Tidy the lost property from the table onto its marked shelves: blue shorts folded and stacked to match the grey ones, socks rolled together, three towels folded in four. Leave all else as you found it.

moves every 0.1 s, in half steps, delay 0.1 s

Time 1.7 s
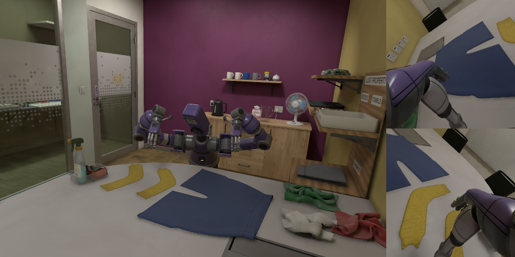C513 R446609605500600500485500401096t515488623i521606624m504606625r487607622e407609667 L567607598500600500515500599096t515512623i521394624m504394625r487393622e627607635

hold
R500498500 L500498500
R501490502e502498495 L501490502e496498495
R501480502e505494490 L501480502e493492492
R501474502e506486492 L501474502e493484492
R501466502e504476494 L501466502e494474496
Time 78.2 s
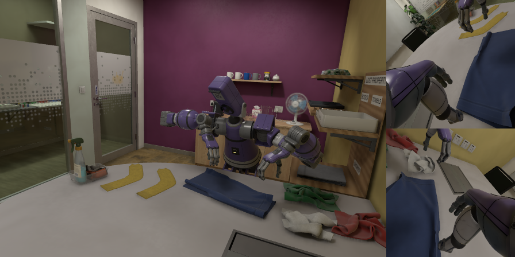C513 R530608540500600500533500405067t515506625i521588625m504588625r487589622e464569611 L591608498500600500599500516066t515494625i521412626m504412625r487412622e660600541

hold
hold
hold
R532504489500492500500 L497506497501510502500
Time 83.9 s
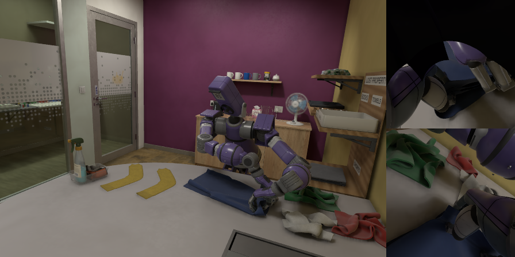C513 R599650515499600501583501444005t516542620i521560624m504564624r487562622e520596572 L584650494494600504583507444002t517455618i520439623m504436623r487435622e643612536

Rt500499501i500498499m500499500r500497500 L496506501t502483492i500516494m500507498r500503500
R494508502t501508498i500492498m500496499r500496500 L496506501i499517494r500503500
R494506502t502515495i500489496m500494498 L496506501t501482491i499518494m500507498r500503500
R494506502t503524489i499485494m500492497 L496506501t501480490i499520493m500507498r500503500
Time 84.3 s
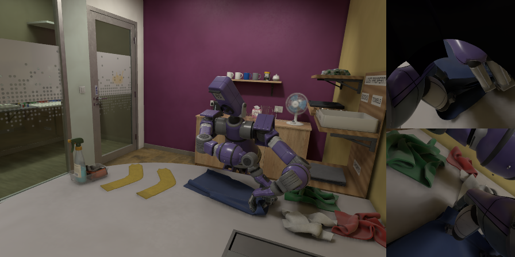C513 R598650515499600501583501444005t516541621i521560624m504563625r487561622e519596572 L583650494494600504583507444000t518454619i521439624m504439623r487439622e643612536

R494506500t504526486i499483493m500492497r500498500 L496506501t502479489i499521492m501508498
R494506502t504527485i499481492m500492497 L496506501t502478488i498521492r500502500
R494506502t504527485i500480492r500498500 L496506501t501477487i497522491m501508497r500502500
R494506502t505527484i500479491m501492497 L496506501m500508497r500502500
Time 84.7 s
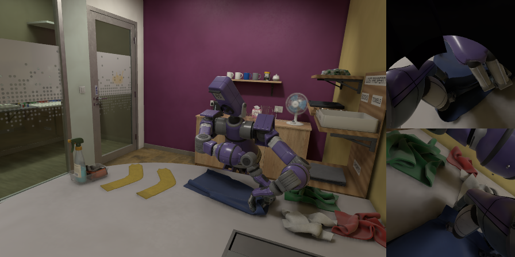C513 R597650516499600501583501444000t515544621i520559624m504559623r487559622e518596573 L582650495494600504583507444000t518454619i522440625m505441623r487442622e643613536

R494506502t505528484i500478491r500498500 L496506501t503476487i501523490r500502500
Rm501491497r500498500 Lm500508497
R496506499 L497506499r500501500
Ri503476490 Lr500501500
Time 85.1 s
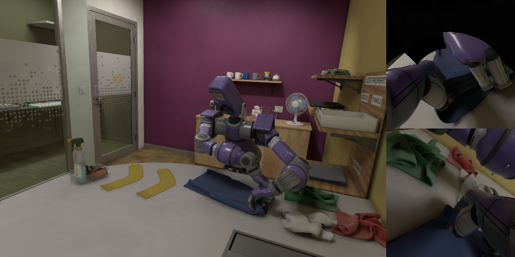C513 R596650516499600501583501444000t514545621i517560625m504558623r487556622e517596573 L582650495494600504583507444000t515454619i516439625m504442623r487444622e643613536

Rt505528484r501498500
Lm501509497
Rm500491496
Li504524490
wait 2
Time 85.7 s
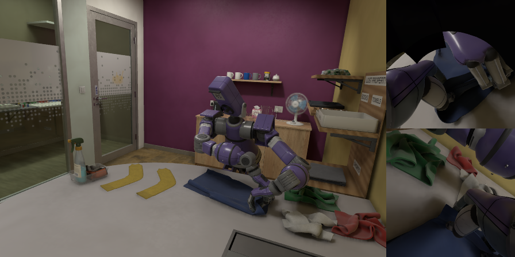C513 R596650516499600501583501444000t516545621i520560625m503558624r488555622e517596573 L581650495494600504583507444000t515454620i516439625m504442624r487445622e643613536

R499492503500500500500 L499492498t505475486i504524490r500501500
R497476503499500498500 L497476499499500498500
R495466504499500496500m501491496 L498466501i502525490m501509496
R495462504499500496500 L497462503497500499500t501475485m500509496r500501500
R491456505496500495500 L493456505497500497500t501474485i495525489e504478494
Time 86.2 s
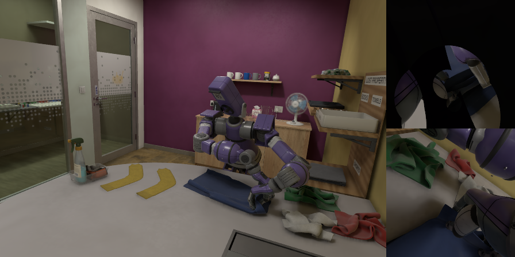C513 R595646517500600500583500444000t516546621i520560625m503558624r488555622e515594573 L581646495495600504583506444000t519453620i524440626m504443624r487446622e642611535

R487450507496500495500t504528483 L490448508r500502500
R484446510495500493500e468472505 L486446509499500496500i495525489
R485446512495500493500 L485446512m501509496
R477446514497500492500 L478446516499500496500t502473484i497526488
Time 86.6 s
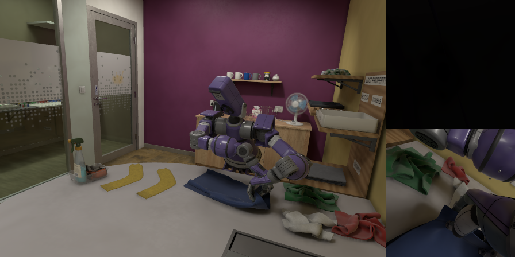C513 R593636518504600497583495444000t516546621i520560625m504558624r488554622e509590574 L579636497497600502583503444000t518453620i523440626m503445624r487447622e642607534

R472446518498500494500 L472446518i497527488r500501500
R468446522496500495500 L469446520499500496500
R468448522495500493500 L468448522499500496500
R464452523495500493500 L464452525497500497500
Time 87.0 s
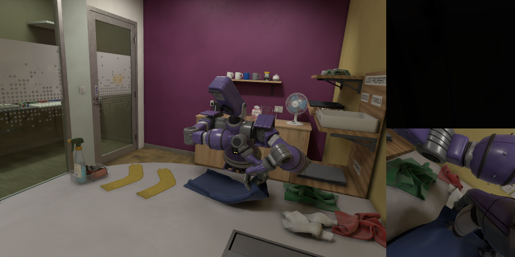C513 R588624522509599494582489444000t516546621i520560625m504558624r488554622e500585577 L574624500499600500583501444000t517453620i522440626m503445624r487448622e639603531

R459456527497500492500e446484528 L459456527497500497500
R456456531497500492500 L456456531499500496500
R459460527495498493500 L459460527
R472474518 L474474518499500498500t503472484
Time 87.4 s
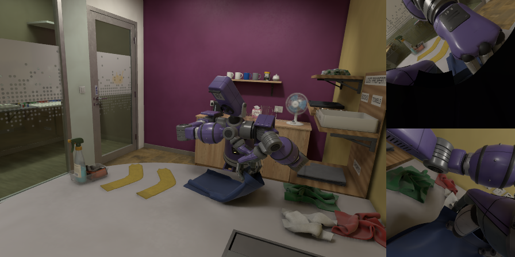C513 R580614528514599490581483445000t516546621i520560625m504558624r488554622e490582582 L566614506502600498583497444000t517453621i522440626m503445624r487448622e633600529

L491490505
Rt504528484
Li498528487m502509495r500501500
Lt503472483
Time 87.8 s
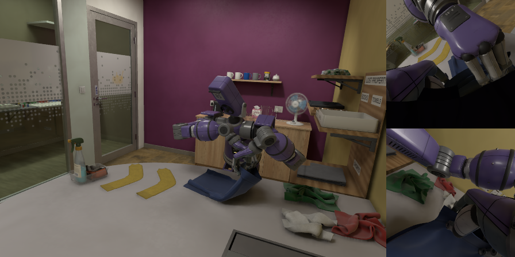C513 R577611530516598489582481446000t516546621i520560625m504558624r488554622e486582585 L562611508503600498583496444000t517453621i522439627m503445624r487448622e631598528

Ri499475489m501491496
Rt504528483
Rr500499500
hold
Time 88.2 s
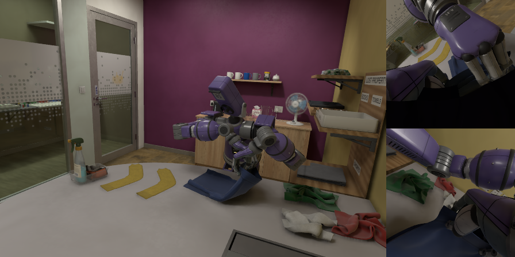C513 R577611530516598489582481446000t517546621i522560625m504558624r488554622e486582585 L562611508503600498583496444000t517453621i521439627m504445624r487449622e631598528

Rm500490496
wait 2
R486492509499500498500t503529483 L486492509
R464480523498500494500 L464480525497500499500
R447472536495500493500 L447472536497500497500
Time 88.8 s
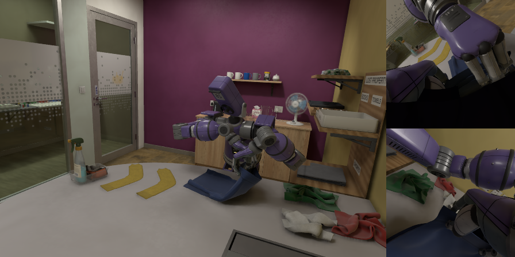C513 R576610530516598489582480446000t517546621i522559625m503557624r488554622e485582585 L562610509503600498583497444000t517453621i521439627m504445624r487449622e630598528

R443470537495500493500i497475489r500499500 L443470537496500495500
R443474537495500493500e445498554 L443472537
R442482540497500492500 L444478539499500496500
R440484540497500492500 L440484540e454482495
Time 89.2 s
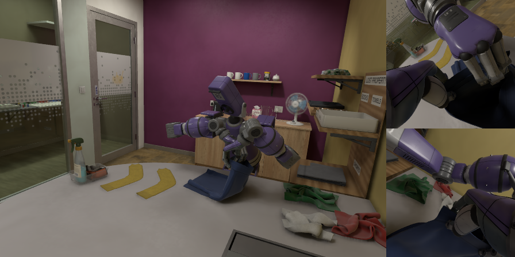C513 R564604538521597485580474446000t517547621i522560626m503557624r488553622e473583596 L550604517506600496583493444000t517453621i521439627m504445624r487449622e621595526

R440486540496500495500m501490496 L438486541497500497500
R438490541496500495500 L438490541
R440498540497500492500m501490495 L440496540497500499500
R438502541497500492500i498474488 L440500540499500496500
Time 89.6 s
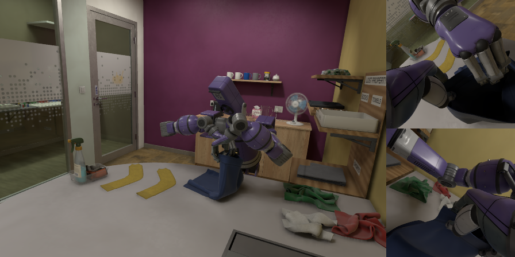C513 R552601547526595482579469447000t517547621i522560626m503557625r488553622e463585610 L537601526508599494582490444000t517453621i521439627m504445624r487449622e610592526

R438504541495500493500t504529482e464516585 L438502541499500496500
R440506540495500493500 L440508540497500497500
R441512538497500492500 L442512540
R441518538497498492500 L441516538497500499500
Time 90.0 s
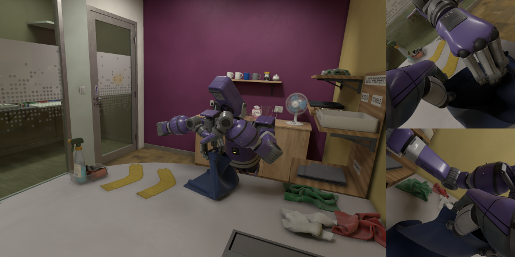C513 R539602556531593478577462448000t516547621i521560626m503556624r488553622e456589628 L525602534511599493582487444000t517453621i521439627m504445624r487449622e599591527

R441520538495498493500 L441518538499500496500
R443524537495500493500 L444524539499500496500e458488513
R449528535498500494500 L449528535497500497500e470484511
R451532534498500494500 L452532532e466490512
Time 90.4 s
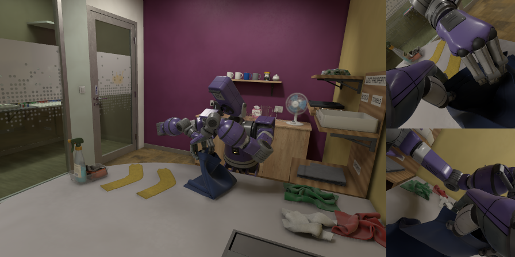C513 R526606564536590475575456450000t516547621i521560626m503556624r488553622e453593646 L512606543514599491582484445000t517453621i521439627m504445624r487449622e588590530

R450534533495500493500 L452532532497500499500
R453536529495500493500 L456534531497500497500
R461538527496500495500 L461536527
R464540523498500494500 L466540523499500498500
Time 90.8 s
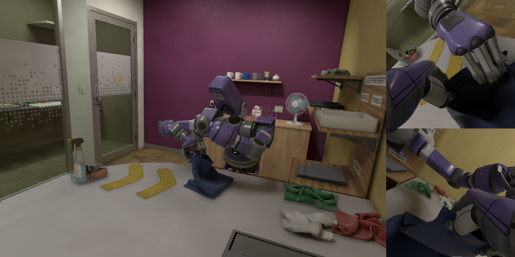C513 R516613571540587473572451451000t516547621i521560626m503556624r488553622e454594662 L502613550516598489581481445000t517453621i521439627m504445624r487449622e580589534

R466540523498500494500 L466540523499500498500
R469540521496500495500 L469538521497500497500
R472544518496500495500 L472542518
R476546517496500495500 L476544515497500499500e483508512
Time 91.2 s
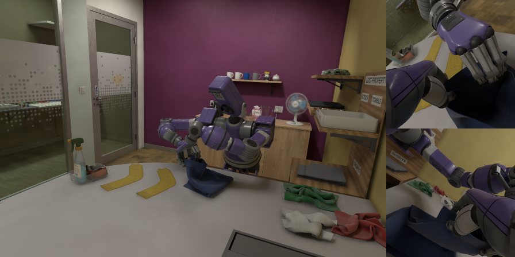C513 R509622576544585470570447452000t516547621i521560626m503556624r488553622e456592671 L495622555518598488581478445000t517453621i521439627m504445624r487449622e574592538

R477548514498500494500 L478546516497500497500e484498510
R481548513497500492500t504529483 L481546513e487494507
R484546510496500495500 L486544509499500498500e491496505
R488546508496500495500 L489546506499500498500e491494505
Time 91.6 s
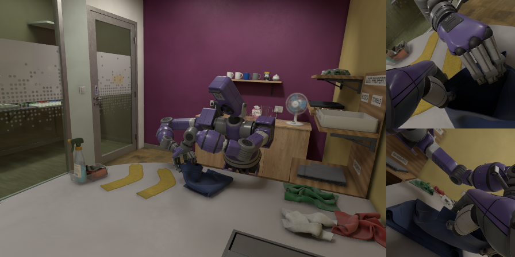C513 R505632579548582468567442454000t516547621i521560626m503557624r488553622e457592674 L490632558520597486580476446000t517453621i521439627m504445624r487449622e570593540

R490546508496498495500 L490546508499500498500e491494505
R494536506r500499500 L493534505497500499500e495498504
R497516503499500498500 L497516503e496500501
hold
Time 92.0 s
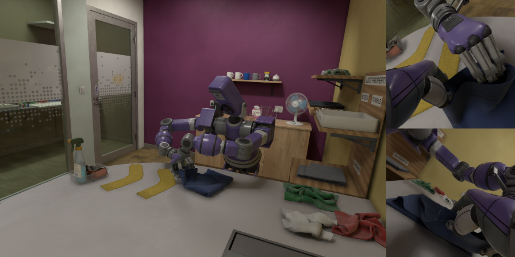C513 R502641580551579466566439456000t516547621i521560626m503557624r488553622e457595674 L488641559522596485580474446000t517453621i521439627m504445624r487449622e568592542

R500500500
hold
hold
R497506503499500498500 L498508501
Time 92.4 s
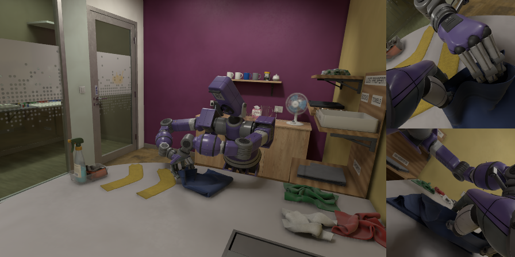C513 R502641580551579466566439456000t516547621i521560626m503557625r488552622e457595674 L488641559522596485580474446000t517453621i521439627m504445624r487449622e568592541

R495514504497500497500 L495516504499498498500e493496505
R495518504496500495500 L493522505e491494505
R495514504 L493518505499500498500t503473484m500510496e492496507
R495508504499500498500t503520490i499478492m502492497r500501500 L494512502t502480490i499523491m500507497r500499500e494500506
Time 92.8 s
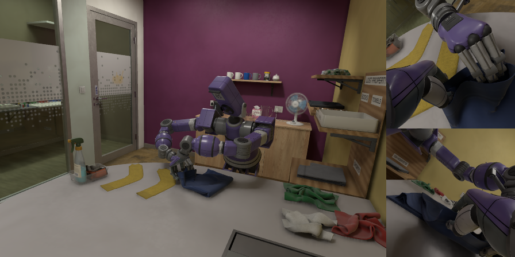C513 R501644581553577464564436457000t516547621i521560626m503557625r488552622e458596674 L487645560523596485580473447000t517453621i521439627m504445624r487449622e567591542

R497502503t500502499i500490497m501498499r499505500 L497504503t499498499i500511496m500501500r500494500e495498504
R496498501t499489503i501498499m501502501r500507500 L497502503t498511503i500503499m501496501r500492500
R494496502t499488503 L495500504t497512503
Rt498485503i500502499m500505501r500506500 L494500502t497515503i499498499m501493501r500493500
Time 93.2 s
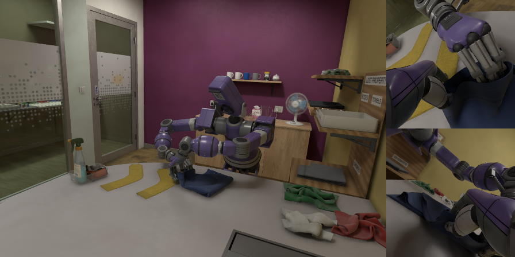C513 R501644582553577464564436457002t516541623i521559626m504558625r488557622e458596674 L486646561523596484580472446002t516459623i521441626m504443625r487443622e566591543

R497498503t499492501i500502500m500503500r500503500 L494498502i500499499m500497500r500497500
R497496503t500494500i500505500m500505500r500505500 L497500503t500507500i500495499m500495500r500495500
R495496504t500500499i500502500m500501499r500502500 L497500503t500501500i500498500m500499500r500498500
Rt500497500i500505500m500505500r500505500 L495500504t501503500i500494501m500495500r500495500
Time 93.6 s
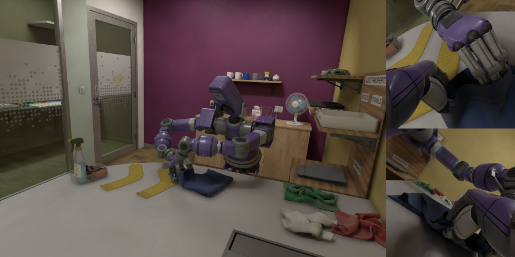C513 R500643582553577464564436457017t515530625i521562625m504563625r488563622e458595675 L486645561523596484580472446018t515471625i521438625m504437625r487437622e565591544

R496498501t500499500i500502500m500502500r500502500 L495500504t500501500i500497501m500497500
R496496501t500495500i500506500m500506500r500506500 L495500504t500504500i500495500m500495500r500494500
R495496504t500498500i500502500m500502500r500502500 L494500502t500501500i500499500m500499500r500498500
R488494508t500496500i500504500m500504500r500504500 L487496507t500504500i500496500m500497500r500497500
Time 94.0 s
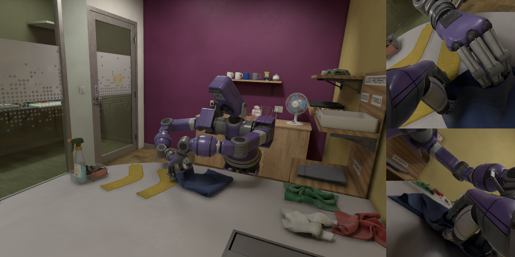C513 R499643583553577464564436457025t515527625i521567625m504567625r488567622e458595675 L484645562523596484580472446025t515473625i521433626m504433625r487432622e564591545

R481494511501500502500m500502500 L481494513501500502500t500502500i500498500m500499500r500499500
R477492514503500503500i500503500m500503500r500503500 L478494516t500503500i500497500m500497500r500498500
R479490514503500503500t501498500 L477494514501500502500
R479490514501500504500 L477494514t500502500i500498500m500498500r500498500
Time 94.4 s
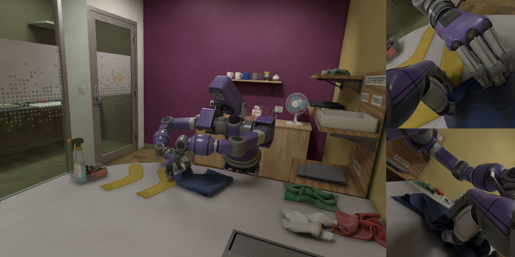C513 R495641585552578465565437456031t514524625i521570625m504570625r488571622e458592677 L480644565522596485580473446030t515476625i521430626m504430625r487430622e561591548

R477492514501500504500t500498500i500502500m500501500r500502500 L477494514501500502500
R477492514503500503500m500501500 L476492517t500502500m500499500r500498500
R479492514t500499500 L477492514501500502500i500499500m500499500
R488496508 L486496509
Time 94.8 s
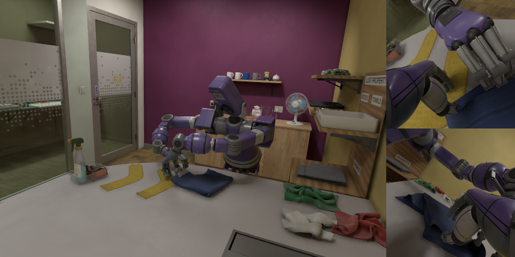C513 R490639589550580466566440455034t515522625i521572625m504571625r488573622e458588679 L475643568521597485580474446034t515478625i521429626m504429625r487428622e557590552

Re503500501 L495500504501500502500
R500500500e503502501
Re504514505
Re505520507
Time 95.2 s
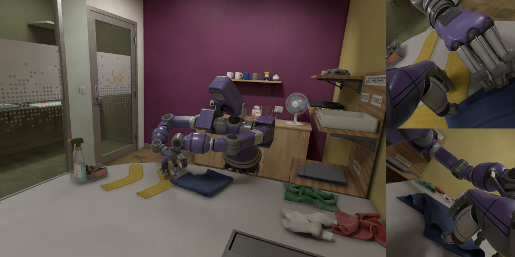C513 R489639589550580466566440455035t515522625i521572625m504572625r488573622e459587679 L474643569520597486580475446035t514478625i521428626m504428625r487427622e555590554

Re506526511
Re510534516
Re514548514
Re517558513
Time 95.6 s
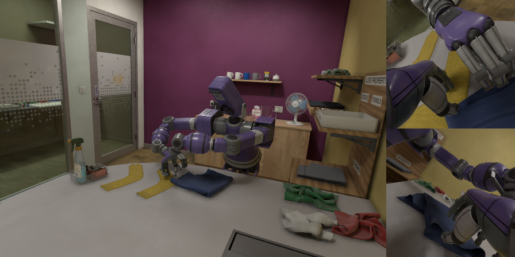C513 R489639589550580467566440455035t515522625i521572625m504572625r488573622e460592681 L474643569520597486580475446035t514478625i521428626m504428625r487427622e555591554

Re519562510
Re522566507
Re525568504
Re527566499
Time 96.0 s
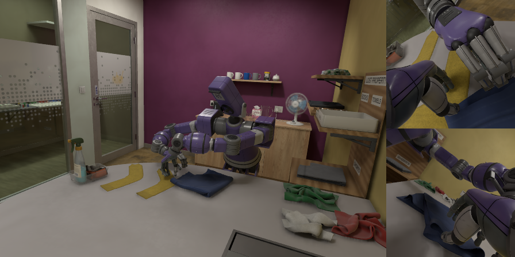C513 R489639589550580466566440455035t515522625i521572625m504572625r488573622e464605683 L474643569520597486580475446035t514478625i521428626m504428625r487427622e555590554

Re530568494
Re532570489
Re532568482
Rt500499500m500501500e532566478 Li500499500m500499500
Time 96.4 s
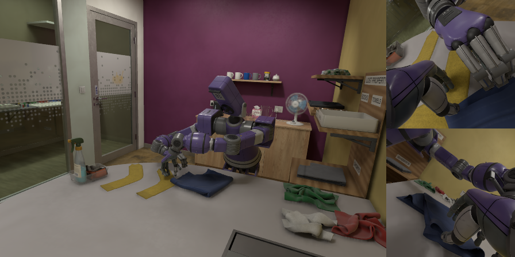C513 R489639589550580466566440455035t515522625i521572625m504572625r488573622e470620682 L474643569520597486580475446035t514478625i521428626m504428625r487427622e555590554

R493496505501500502500e524544483 L493496505
R484492510501500504500t500498500i500501500m500501500r500501500e510518492 L484494510t501501500r500499500
R484482510505500507500t500498500i500502500m500502500r500502500e495494498 L481482513503500503500t501502500i500498500m500498500r500498500
R488470508508500510500 L484468510505500507500t500501500i500499500m500499500r500499500
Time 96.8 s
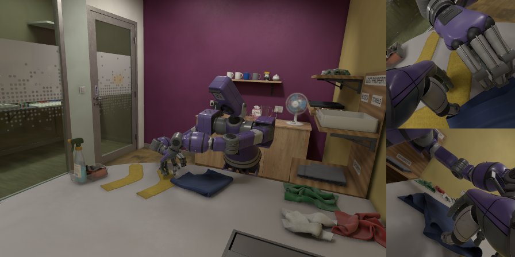C513 R487638591548581467567441455037t515521625i521573625m504573625r488573622e475629679 L472642570520597486580475446036t515479625i521427626m504427625r487427622e554590556

R491462505509500514500t500497500i500503500m500503500r500503500 L487458507505500509500t500503500i500497500m500497500r500497500e501474496
R493462505509500514500t500499500i500501500m500501500r500501500 L488458508505500509500t500501500i500499500m500499500r500499500e501466496
R493460505508500512500t500496500i500503500m500503500r500503500 L488458508505500509500t500504500i500497500m500496500r500496500e499470496
R491462505508500512500t500497500 L490460508505500507500
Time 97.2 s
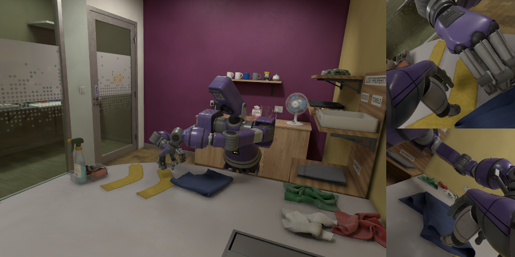C513 R485630592540587473572451451041t515519625i521575625m504575625r488576622e471623679 L469633572514598490582482445041t515481625i521425626m504425625r487425622e554585556

R495476504505500509500 L493474505504500505500t500503500m500498500
R498490501 L496488501
R500498500
hold
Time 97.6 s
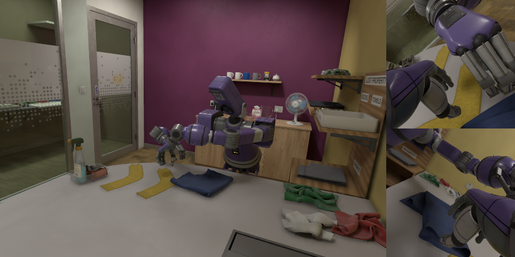C513 R484626593536590475574456449046t515516625i521577625m504577625r488578622e467618679 L468629573512599492582486445046t515484625i521423626m504422626r487422622e554582555

Ri500501500m500501500r500501500 L502500499t500501500i500499500
R497492497503506501500 L517492483501488502500
R494482494506516504500t500499500 L536480464501474504500m500499500r500499500
R493476492509522507500 L550474450502466506500
R491476493509522507500i500501500m500501500r500501500 L553472452502464506500t500501500i500499500e575476437
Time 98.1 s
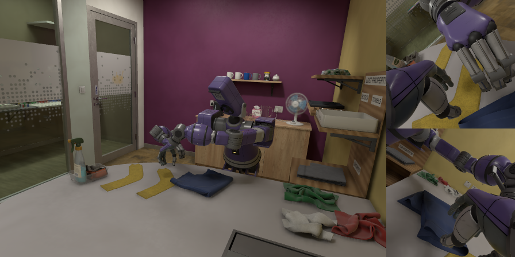C513 R483624592534591475572458445047t515516625i521578625m504578625r488579622e467617680 L471627569511599493587487452047t515484625i521422626m504422626r487422622e559581549

R489476493507522508500 L553472452502464506500
R489476493507522508500t500499500 L551474452502466506500t500501500m500499500r500499500
R491478493509524507500 L550474450502464506500i500499500
R491478493509522507500i500501500m500501500r500501500 L551474452502464506500t500501500
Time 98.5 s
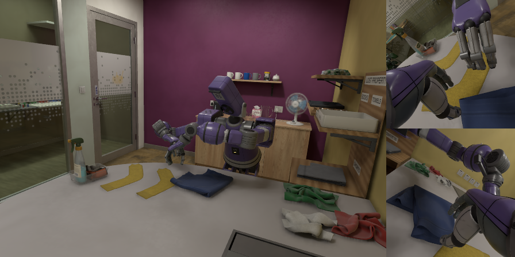C513 R480619591524594476564466431049t515515625i521579625m504579625r487579622e466612682 L482621559507600497597493477049t515485625i521421626m504421626r487421622e574577537

R491476493507522508500 L550472450500464506500e567474472
R491474493507522508500t501499500r500501500 L550472450500464506500t500501500i500499500m500499500r500499500e562472478
R490476491506522506500 L551474452501466504500e562476482
R490476489509524507500t500499500i499501500m500501500r500501500 L551474452501466504500t500501500i500499500
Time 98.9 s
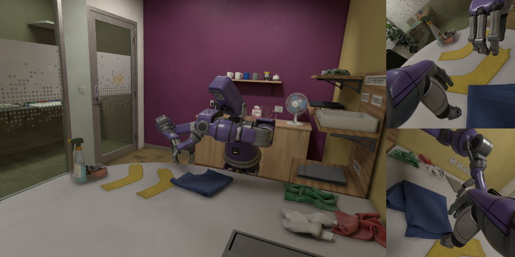C513 R478614589515597479553474419050t515514625i522579625m504580625r487580622e464607682 L493615548502600499600498504050t515486625i521421626m504420626r487420622e589572531

R495486474508524506500t500499500 L545482461501464504500
R499496456507522502500i500501500 L538494470501464502500i500499500m500499500r500499500
R500498445507524502500 L533500473500462500500
R499498443507524502500t500499500i500501500r500501500 L532500476499462498500t500501500
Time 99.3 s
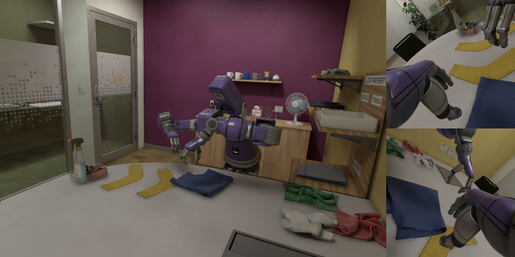C513 R477611584508598483539481410052t515513625i521580625m504581625r487581622e461595682 L503611540499600500595501530052t515487625i521420626m504420626r487419622e599569528

R502500444504524501500e494370470 L532500478501464497500
R500502445504524501500m500501500e502380457 L534500475500464500500i500499500r501499500e520484502
R501500442507524502500e507388442 L534500475500462500500
R500498441507524502500t500499500i500501500r500501500e512398432 L534500477499462498500t500501500m500499500r500499500
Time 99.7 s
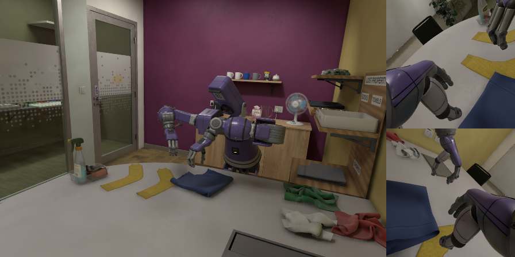C513 R476611572505599487522487403053t515513625i521581625m504581625r487582622e459567675 L509611534499600500584500555053t515487625i521419626m504419626r487419622e604566528

R501500442504524501500 L532500476499464498500
R501500442504524501500m500501500 L532500476500464500500i500499500r500499500
R501500442506524500500 L534502475500462500500
R500498441505524502500t500499500r500501500 L534500475500462500500t500501500m500499500
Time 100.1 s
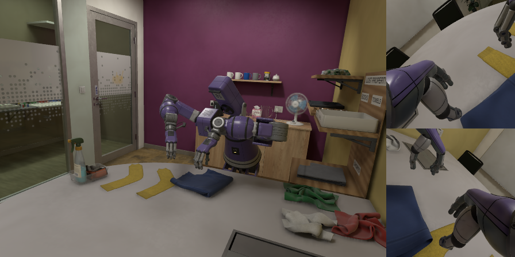C513 R476611560502600492505492400055t515512625i521582625m504582625r487582622e462547659 L517611529499600500565500576055t515488625i521418626m504418625r487418622e607564528

R500500441505526502500e530454422 L534500475499462498500
R502500444507524502500i500501500e521474429 L532500478499464498500r500499500
R500500445506524500500e516488433 L532500478500464500500
R500500445504524501500e515496435 L532500476500464500500
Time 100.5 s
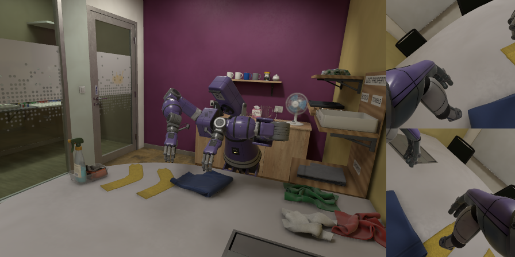C513 R477611548501600497487498401056t515511625i521582625m504582625r487583622e467538643 L524611524500600500541500591056t515489625i521418626m504417625r488417622e608563528

R501500461503516501500e510500456 L522500484499476498500
L509500495499490498500
R497498499
hold
